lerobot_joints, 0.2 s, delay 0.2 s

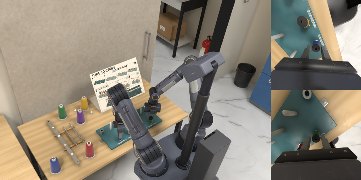R joints 10 44 24 115 -59 44 -82, 404 -139 68, 0 0 -100, -62 -79 0, 37. L joints -11 42 -1 115 -38 32 105, 403 131 68, 0 0 -100, -87 49 0, 37. Torso joints 574. Base. Camera -525 847 1436, 58 -51 -64, -62 -78 7
{"right_j1.pos": 10.0, "right_j2.pos": 44.3, "right_j3.pos": 23.7, "right_j4.pos": 115.5, "right_j5.pos": -59.4, "right_j6.pos": 43.6, "right_j7.pos": -82.2, "right_grip.pos": 34, "left_j1.pos": -11.2, "left_j2.pos": 42.0, "left_j3.pos": -1.2, "left_j4.pos": 115.3, "left_j5.pos": -37.9, "left_j6.pos": 32.0, "left_j7.pos": 104.7, "left_grip.pos": 33, "t1.pos": 574.4, "forward.pos": 0.0, "left.pos": 0.0, "turn_left.pos": 0.0}

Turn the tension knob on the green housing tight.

{"right_j1.pos": 10.1, "right_j2.pos": 44.4, "right_j3.pos": 24.0, "right_j4.pos": 115.5, "right_j5.pos": -59.6, "right_j6.pos": 43.9, "right_j7.pos": -84.3, "right_grip.pos": 11, "left_j1.pos": -11.4, "left_j2.pos": 42.0, "left_j3.pos": -1.6, "left_j4.pos": 115.3, "left_j5.pos": -37.2, "left_j6.pos": 32.0, "left_j7.pos": 106.3, "left_grip.pos": 11, "t1.pos": 574.4, "forward.pos": -0.1, "left.pos": 0.0, "turn_left.pos": 0.0}
